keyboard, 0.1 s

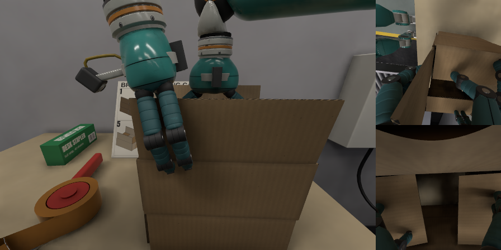R 50 124 289, 2 100 2, 100 -2 -3, 126, tips 0 -102 125, 12 101 130, -12 102 129. L -17 105 189, 24 97 1, -8 1 100, 47, tips 0 32 145, 12 -31 146, -12 -33 147. Base. Head 0 20. Camera 301, 0 34 94, 100 0 0

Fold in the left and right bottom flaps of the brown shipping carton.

L> r1 x5
